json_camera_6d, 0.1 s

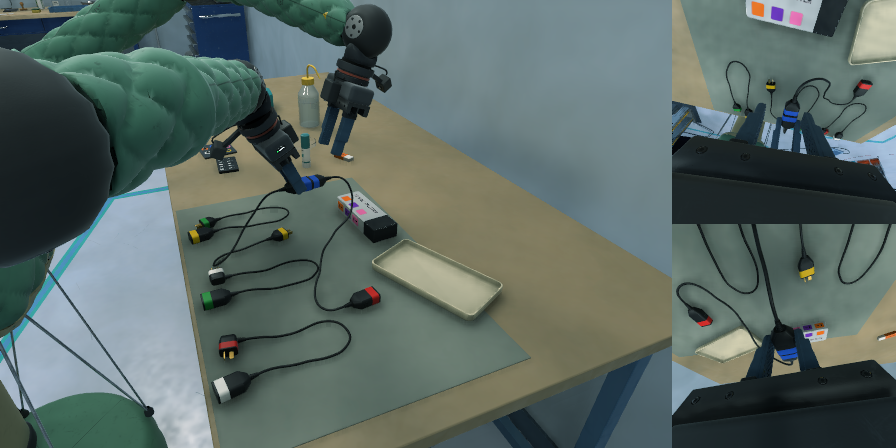R -78 -78 843, 38 66 65, -48 -46 75, 29. L -9 -156 861, -31 87 38, 41 48 -77, 50. Camera 532, -1 -85 -53
{"right": {"position": [-0.078, -0.078, 0.843], "rotation": [-0.789, 0.597, -0.148, -0.485, -0.456, 0.747], "gripper": 0.029}, "left": {"position": [-0.009, -0.156, 0.861], "rotation": [0.857, 0.080, 0.509, 0.414, 0.482, -0.773], "gripper": 0.050}}

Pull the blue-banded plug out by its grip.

{"right": {"position": [-0.078, -0.087, 0.838], "rotation": [-0.782, 0.606, -0.149, -0.492, -0.452, 0.744], "gripper": 0.000}, "left": {"position": [-0.019, -0.138, 0.850], "rotation": [0.808, 0.106, 0.580, 0.475, 0.464, -0.747], "gripper": 0.050}}
